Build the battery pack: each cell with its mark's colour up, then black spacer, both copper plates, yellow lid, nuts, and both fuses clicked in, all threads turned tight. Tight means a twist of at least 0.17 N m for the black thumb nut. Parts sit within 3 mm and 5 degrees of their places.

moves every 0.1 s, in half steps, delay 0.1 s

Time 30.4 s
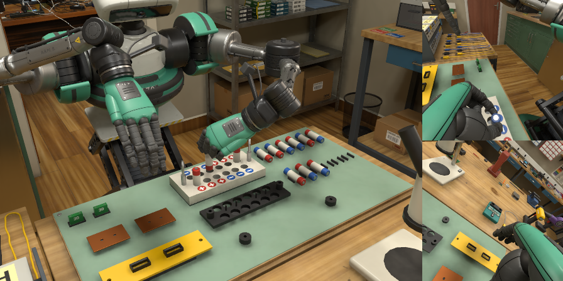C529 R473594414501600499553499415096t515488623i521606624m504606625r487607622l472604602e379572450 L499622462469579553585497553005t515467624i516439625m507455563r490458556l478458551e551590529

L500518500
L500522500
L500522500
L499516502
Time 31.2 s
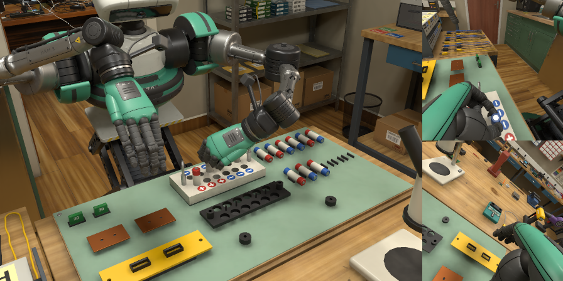C529 R473594414501600499553499415096t515488623i521606624m504606625r487607622l472604602e379572450 L499628462469579553585497553006t515467624i516439625m507455563r490458556l478458551e551593529

Lt501494498i501506498
Lt499500500i500501500
Lt500501500i500499500
Lt500502500i500499500
Li500498500
Lt501502500
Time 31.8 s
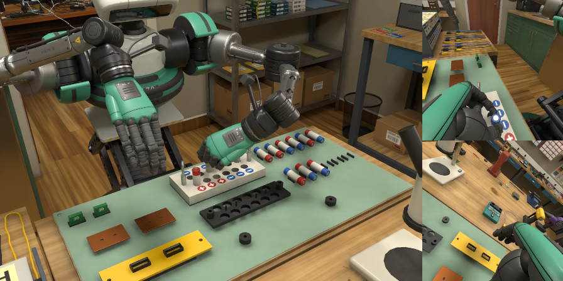C529 R473594414501600499553499415096t515488623i521606624m504606625r487607622l472604602e379572450 L499628462469579553585498553009t515470624i516437626m507455563r490458556l478458551e551593529

Lt500501500
L499500502t500501500i500499500m500501504r500500503l500501503
L509482504494500495500m500502507r500501504
L527448509483500489500i499499500m499501508r500502507l501502506
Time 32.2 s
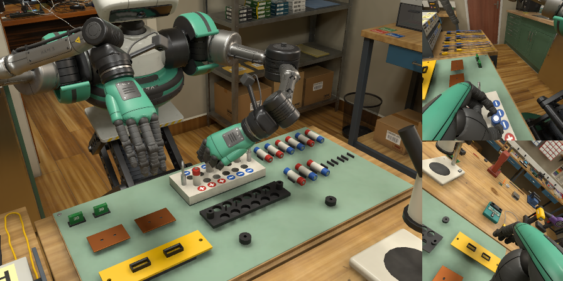C529 R473594414501600499553499415096t515488623i521606624m504606625r487607622l472604602e379572450 L499628462470579553585497553010t515471624i516436626m507456565r490458558l478459552e551592530

L548430515470500483500t500501500m499500506e531454549
L564442523458500477500m500500505r500500503l500500503e540454567
L572460527452500471500m500500502r500500502l500500502
L573474528451502469500m500500502r500500502
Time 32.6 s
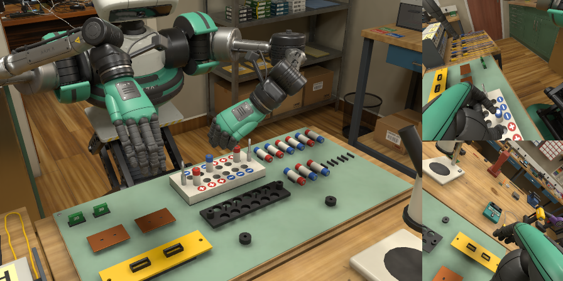C529 R473594414501600500553499415096t515488623i521606624m504606625r487607622l472604602e379572450 L510617465482593531585498553011t515471624i515435626m506457573r490459563l478460557e559584544

L572484525451502469500
L571492524451500469500r500500502l501500501
L568496525451500469500
L565500526450500471500e514504601
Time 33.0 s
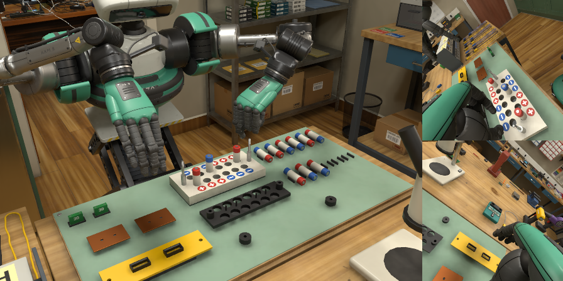C529 R473594414501600500553499415096t515488623i521606624m504606625r487607622l472604602e379572450 L527614468504600495584499553011t515471624i515435626m506457574r490460566l479461559e565584563

L568504525452502471500
L570508526453502470500
L572522525453500470500
L572536525450500471500
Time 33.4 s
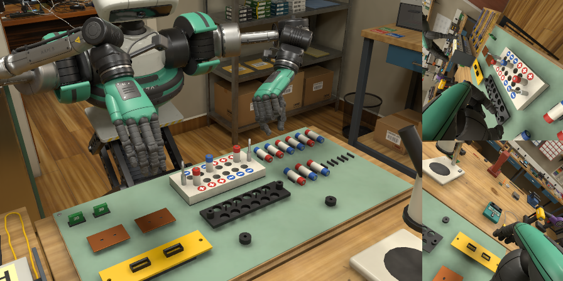C529 R473594414501600500553499415096t515488623i521606624m504606625r487607622l472604602e379572450 L542615472525588461585500553011t515471624i515435626m506457574r490460566l479461559e565587586

L571554524455500473500
L564570521466500479500
L555582516475500483500
L546590512483500489500
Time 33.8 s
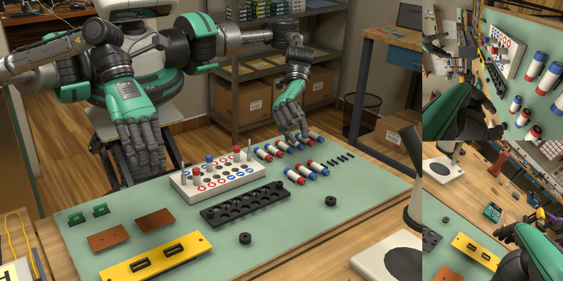C529 R473594415501600499553499415096t515488623i521606624m504606625r487607622l472604602e379572450 L557626476539568437585500553011t515471624i515435626m506457574r490460566l479461559e561591602

L532574507489500495500
L514538503
hold
L497498501
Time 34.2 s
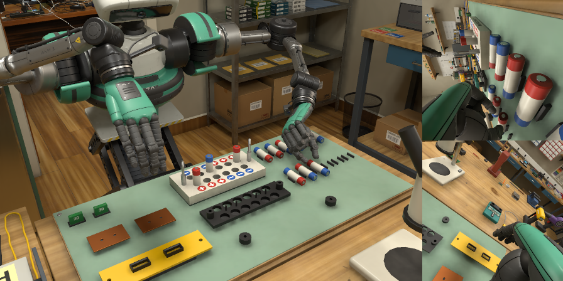C529 R473594414501600499553499415096t515488623i521606624m504606625r487607622l472604602e379572450 L563638477541562433585501553011t515471624i515435626m506457574r490460566l479461559e560592603

hold
L500506500500498500500
L501520498500496500500
L501524498500494500500
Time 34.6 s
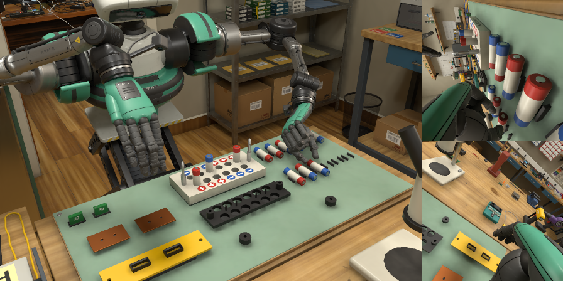C529 R473594414501600499553499415096t515488623i521606624m504606625r487607622l472604602e379572450 L562639477542562433584501554011t515471624i515435626m506457574r490460566l479461559e561592603

L501514498
hold
hold
Li500498500
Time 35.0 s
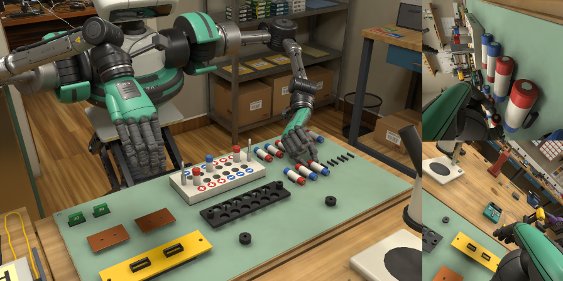C529 R473594415501600499553499415096t515488623i521606624m504606625r487607622l472604602e379572450 L563642477543561434583501556010t515471624i515436625m506457574r490460566l479461559e561593603

hold
Lt500497500i500502500
Lt500496500i500503500
Lt499496500i500504500
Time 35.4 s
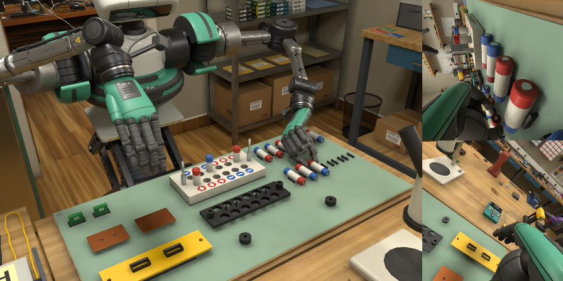C529 R473594415501600499553499415096t515488623i521606624m504606625r487607622l472604602e379572450 L562642477543562434583501556008t515470624i515437625m506457574r490460566l479461559e561593603

Lt499501500i500502500
Lt500496499i500503499r500500499
Lt501491497i501508497m500500497r500500497l500500498
L500492500t502487496i502511496
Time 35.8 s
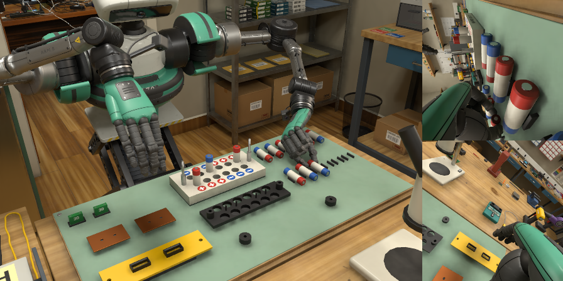C529 R473594414501600499553499415096t515488623i521606624m504606625r487607622l472604602e379572450 L562642476543562434583501556007t515469624i515439625m506457574r490460566l479461559e561593602

L496468500502498501500t502489497m500500497r500500497l501500497
L490440497505496507500t501489497m500500497r500500497
L476414495512492517500m500500497l501499498
L461400489519490525500m500500497r500500497l500500498
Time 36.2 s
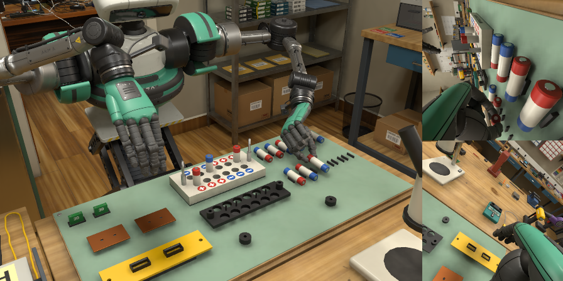C529 R473594414501600499553499415096t515488623i521606624m504606625r487607622l472604602e379572450 L561634476542565437582502557005t516468624i516440625m506456570r490460562l479461556e561591602

L453396488521486530500
L451400487523484534500m500500497r500499497l500500498e518478451
L447414485527482540500
L444430483530482544500m500500497r500499497l500499498
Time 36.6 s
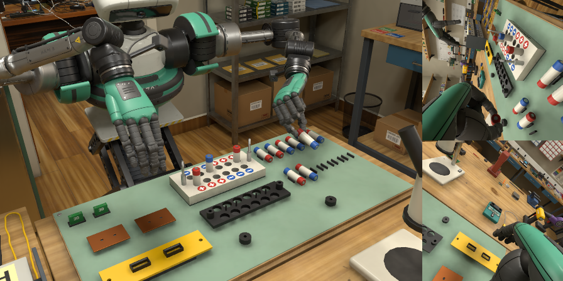C529 R473594414501600499553499415096t515488623i521606624m504606625r487607622l472604602e379572450 L551613474531582453574510566005t515468624i516440625m507456566r490459559l479460554e564587592

L441452484530480546500
L443470485530480546500t501489497m500499498r500499498l500499498
L445484484531480545500
L445492484531480545500
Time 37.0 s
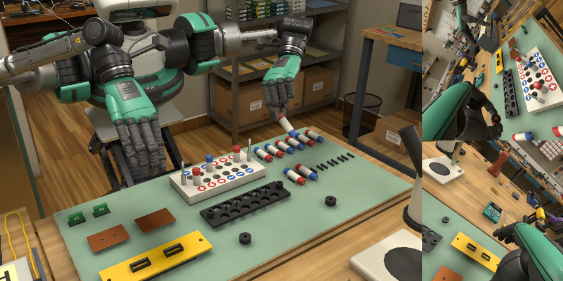C529 R473594414501600499553499415096t515488623i521606624m504606625r487607622l472604602e379572450 L538605472506597476559516579005t515468624i516440625m507456564r490458556l478459551e566584579

L445496484530480546500
L445500486529480546500
L446502487530480544500e498494468
L445504486531480545500
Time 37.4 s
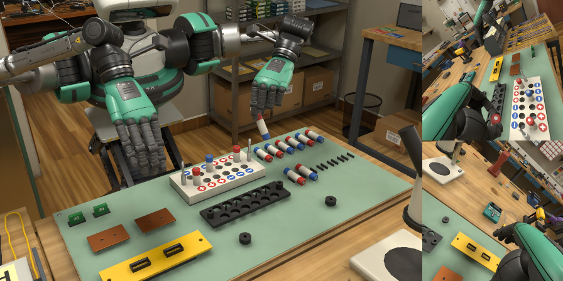C529 R473594414501600499553499415096t515488623i521606624m504606625r487607622l472604602e379572450 L525605469475597498542513590006t515468624i516440625m507455563r490458556l478459551e566583570

L440508486530480546500
L436520486528480543500
L437538487521484533500
L447558489514490521500
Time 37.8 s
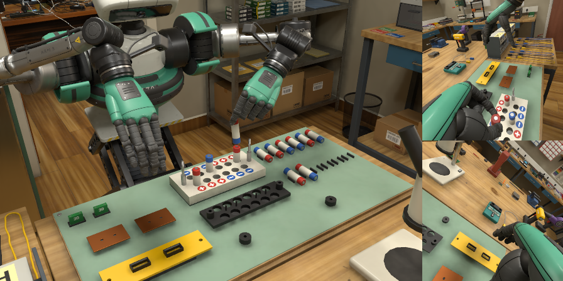C529 R473594414501600499553499415096t515488623i521606624m504606625r487607622l472604602e379572450 L511607467446583512526503597006t515468624i516440625m507455563r490458556l478459551e565586565

L470570494506496510500
L489568499e501520503
L499542502
L502514501500500500500
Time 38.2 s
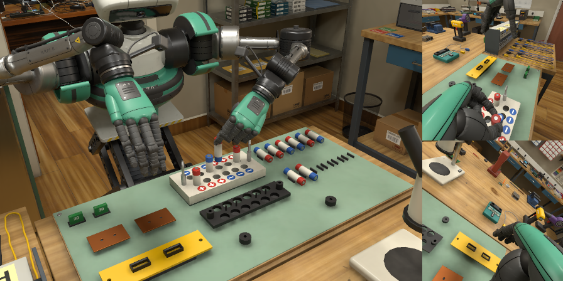C529 R473594414501600499553499415096t515488623i521606624m504606625r487607622l472604602e379572450 L505621466440579514523500597006t515468624i516440625m507455563r490458556l478459551e565590564

hold
hold
L500500500499500497500
L500502500
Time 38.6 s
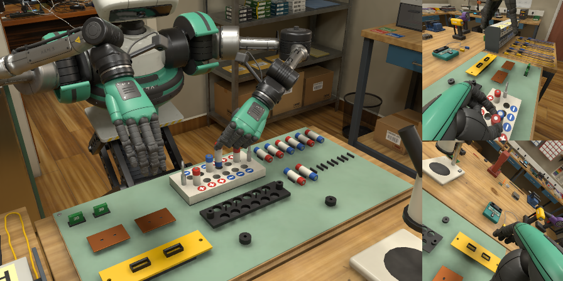C529 R473594414501600499553499415096t515488623i521606624m504606625r487607622l472604602e379572450 L505621466440579514523500597006t515468624i516440625m507455563r490458556l478459551e565590564

L499506502
L499512502
L500518500
L500524500
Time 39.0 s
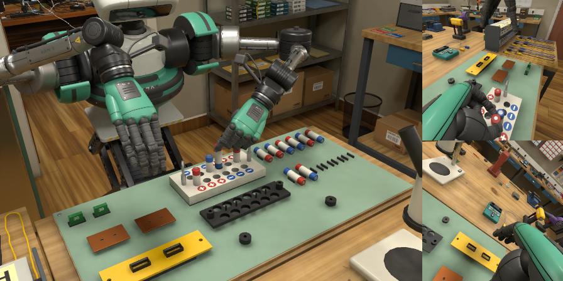C529 R473594414501600499553499415096t515488623i521606624m504606625r487607622l472604602e379572450 L505623466441579514523500597006t515468624i516440625m507455563r490458556l478459551e565591564

L500522500t502489497i501510497m500500499r500499499l500499500
L500516500
L500508500
hold
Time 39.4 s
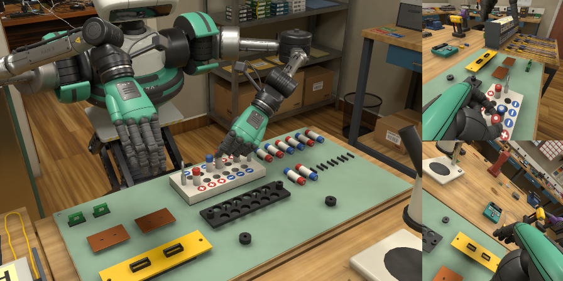C529 R473594414501600499553499415096t515488623i521606624m504606625r487607622l472604602e379572450 L505628466441579514523500597006t516468624i516439625m507455563r490457556l478458551e565592564

L499500502
hold
Lt501492498i501508498
Lt500497499i500503499
Lt500501500i500499500
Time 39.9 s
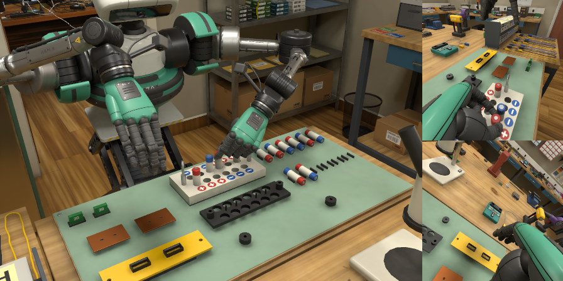C529 R473594414501600499553499415096t515488623i521606624m504606625r487607622l472604602e379572450 L505628466441579514523500597006t516468624i515439625m507455563r490457555l478458551e565592564

Lt500501500i500499500
Lt500502500i500498500
hold
hold
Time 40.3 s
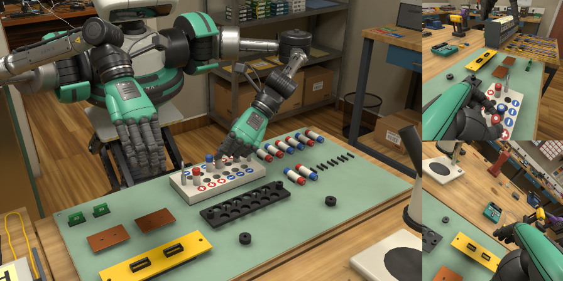C529 R473594414501600499553499415096t515488623i521606624m504606625r487607622l472604602e379572450 L505628466441579514523500597009t516470624i515437625m507455563r490457555l478458551e565592564

Lm500500502r500501502l500501501
L502494501499500497500t500501500i500499500m500503504r500503503l501502503
L513468513494504490500m500501507r500501505l501502505
L527442527487508482500i500499500m500500504r500501504l500501503
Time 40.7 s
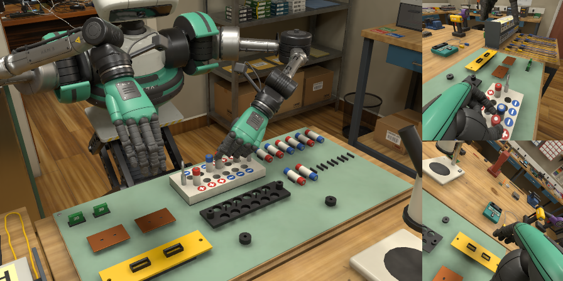C529 R473594414501600499553499415096t515488623i521606624m504606625r487607622l472604602e379572450 L505627466442580514523500597010t515471624i515436625m507457565r490459558l478460553e566591565

L542440541477514471500m500500503r500500506l501502503
L555456552472516462500m499499504l501502503e503476566
L559470556471518459500r500500504
L559478556472518457500m500499503
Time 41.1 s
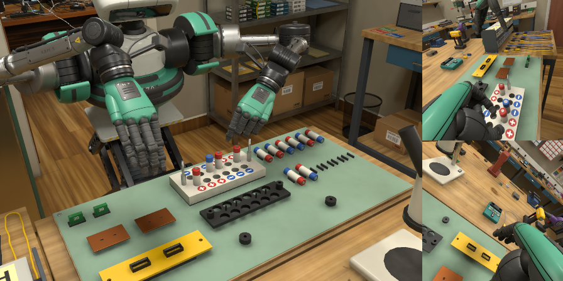C529 R473594415501600500553499415096t515488623i521606624m504606625r487607622l472604602e379573450 L516617475463593503534511594011t515471624i515435625m506457571r490460564l479462557e566587578

L555484555470518456500m500500502l500499501
L554490554470518458500m500500502
L554496554471518459500l500499501
L554500554472518457500m500500501
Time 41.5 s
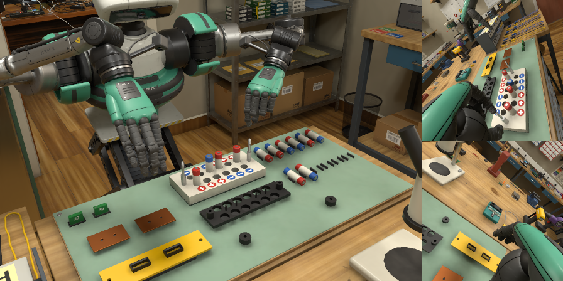C529 R473594414501600500553499415096t515488623i521606624m504606625r487607622l472604602e379573450 L529614485492598484550518585011t515471624i516435625m506456574r490460566l479461559e563588596

L555500552472518457500l500500501
L555502552471518459500
L552502553470518458500
L554504554470518458500
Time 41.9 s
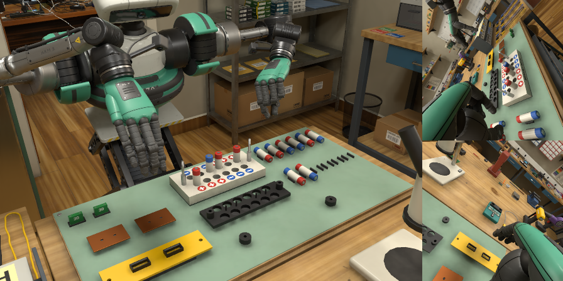C529 R473594414501600500553499415096t515488623i521606624m504606625r487607622l472604602e379573450 L542614496518591462565517574011t515471624i516435625m506456574r490460566l479461560e554589615

L556512555470518458500e434520583
L560520555471518459500
L560534555473518460500
L561550553474516462500
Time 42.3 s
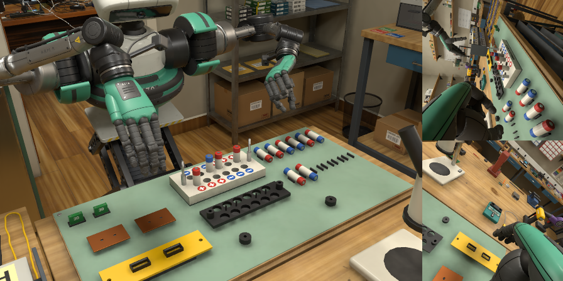C529 R473594415501600499553499415096t515488623i521606624m504606625r487607622l472604602e379572450 L555616506537571441578511561011t515471624i516435625m506456574r490460566l479461560e540594631

L555564547479512470500
L547574539485510477500
L539580533491508482500
L533578528493504487500
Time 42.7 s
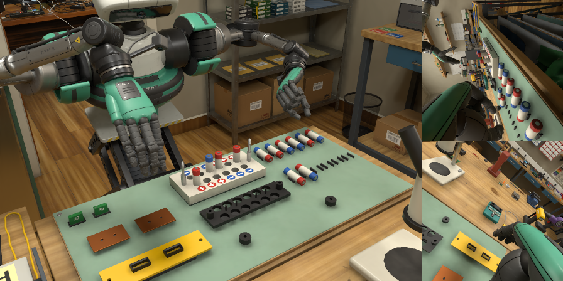C529 R473594415501600499553499415096t515488623i521606624m504606625r487607622l472604602e379572450 L566630515544554428584502554011t515471624i516435625m506456574r490460566l479461560e530602637

L519550516496502494500
L505518507
hold
hold
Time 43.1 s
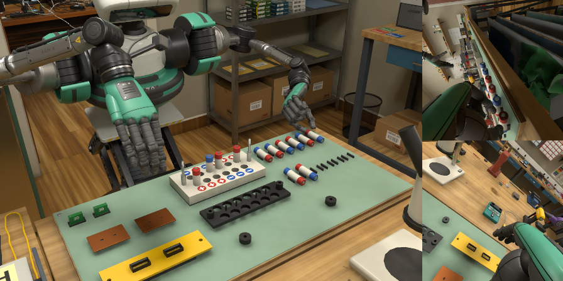C529 R473594414501600499553499415096t515488623i521606624m504606625r487607622l472604602e379572450 L570638518546550426585500553011t515471624i516435625m506456574r490460566l479461560e528604637

L500514500
L502526501
L502520501
hold
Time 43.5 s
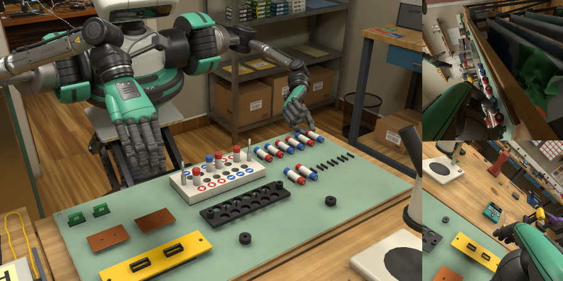C529 R473594414501600499553499415096t515488623i521606624m504606625r487607622l472604602e379572450 L570642519546550427585500553011t515471624i516435625m506456574r490460566l479461560e529605637

L500500500i499499500
hold
Lt500498500i500502500
Lt499496500i500504500
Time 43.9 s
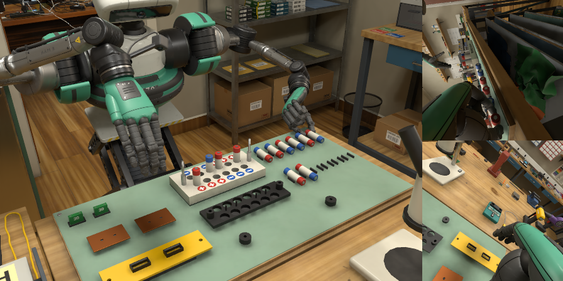C529 R473594414501600499553499415096t515488623i521606624m504606625r487607622l472604602e379572450 L570642519546550427585500553011t515471624i515435625m506456574r490460566l479461560e529605637

hold
Lt500497500i501504500
Lt500499500i500502500
Lt501494498i501507498m500500498r500500499l500500499
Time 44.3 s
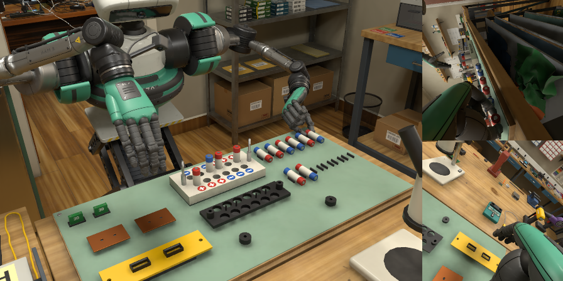C529 R473594414501600499553499415096t515488623i521606624m504606625r487607622l472604602e379572450 L570642518546550427585500553007t515469624i516438626m506456574r490460566l479461560e529605637

Lt501490497i501511496m500500497r500500497l501500497
Lt502489497i502511496m500500497
L498496499t502488497i502511497m500500497r500500497l501499497
L495472497502498501500m500500497r500500497l501499497
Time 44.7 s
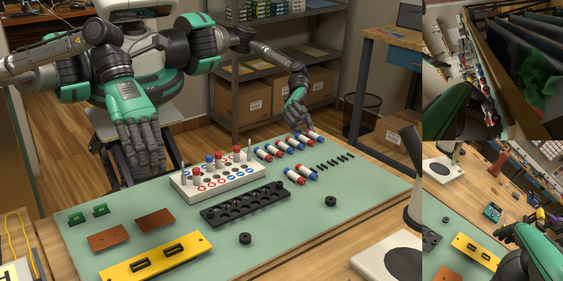C529 R473594414501600499553499415096t515488623i521606624m504606625r487607622l472604602e379572450 L570642518546550427585500553005t515468624i516440625m506456571r491460563l479461557e529605637

L490444493504498504500m500500497
L479420480509494513500t501489497m500500497r499500497l500500498
L468406471513488522500
L460400464516486526500m500500497r500499497l500500498e537460480
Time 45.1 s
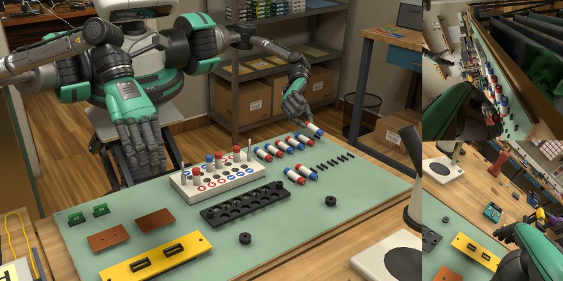C529 R473594415501600499553499415096t515488623i521606624m504606625r487607622l472604602e379572450 L567630516544557431583503556005t516467624i516439626m506456567r490460560l479460554e532598636

L459402462517484529500e546468471
L454408457519482534500m500500497r500499498l500499498e557470457
L450412453521480538500e568466440
L445434448525478544500e574478427
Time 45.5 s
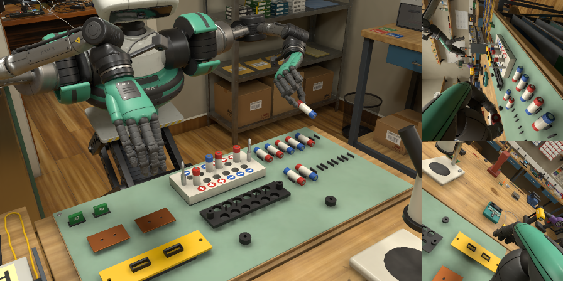C529 R473594414501600499553499415096t515488623i521606624m504606625r487607622l472604602e379572450 L557610508537575444574512566005t516467624i516439626m507456564r490459557l479460552e544591627

L444452445527476545500m500499499r500499499l500499499
L445468444527474545500
L444484445526474546500
L444492447526476546500
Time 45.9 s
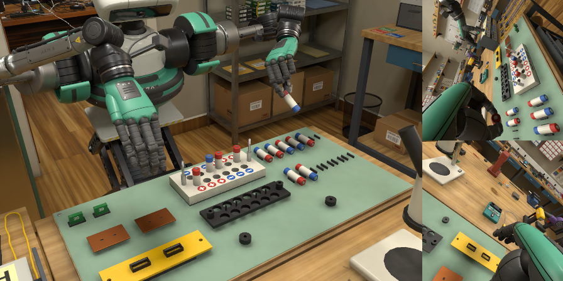C529 R473594414501600499553499415096t515488623i521606624m504606625r487607622l472604602e379572450 L545602497517593466557519580005t515467624i516439626m507455563r490458556l478458551e558587609

L445496448527476545500
L448498447529476546500
L448498447529476546500
L445500448527476545500
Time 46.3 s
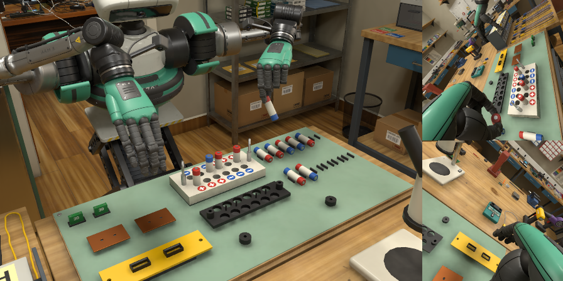C529 R473594414501600499553499415096t515488623i521606624m504606625r487607622l472604602e379572450 L532601487489599487536516592005t515467624i516439626m507455563r490458556l478458551e564586590

L445504448525476544500
L440516445524478541500e507498436
L438532445521480538500
L445550453516484526500
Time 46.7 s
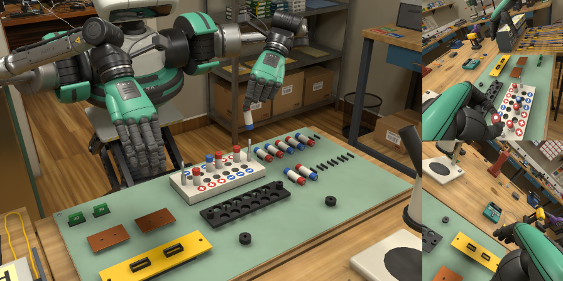C529 R473594414501600499553499415096t515488623i521606624m504606625r487607622l472604602e379572450 L518604476460592502517505598005t515467624i516439626m507455563r490458556l478458551e566586575

L458564463510490516500
L476572481504496509500
L492570494
L500546500
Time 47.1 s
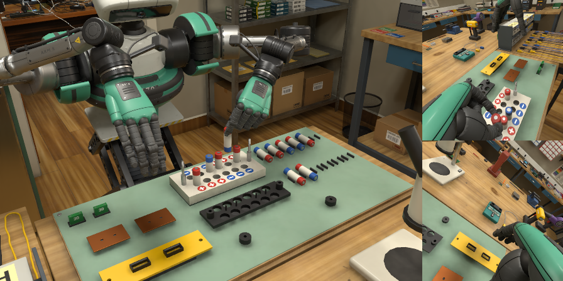C529 R473594414501600499553499415096t515488623i521606624m504606625r487607622l472604602e379572450 L510617470450586506511499599005t515467624i516439626m507455563r490458556l478458551e566591571

hold
hold
L499498502
hold
